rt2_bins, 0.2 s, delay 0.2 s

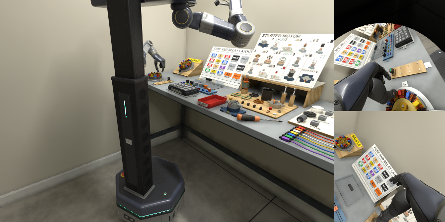R 463 -373 1237, 0 0 -100, 100 0 0, 96, tips 15 -12 123, 21 106 124, 4 106 125, -13 107 122, -28 104 102. L 469 175 947, 0 -7 -100, 4 100 -7, 15, tips 15 -25 124, 15 -69 125, 6 -43 73, -10 -41 66, -22 -39 59. Base. Camera -860 -659 1267, 79 46 -40, 50 -87 -1

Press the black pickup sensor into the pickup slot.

0 128 128 128 128 128 128 0 128 128 128 128 128 128 128 128 128 128 128 128 128 128 128 128 101 121 127 128 104 215 128 128 128 128 128 128 128 128 128 128 128 128 128 128 128 128 128 128
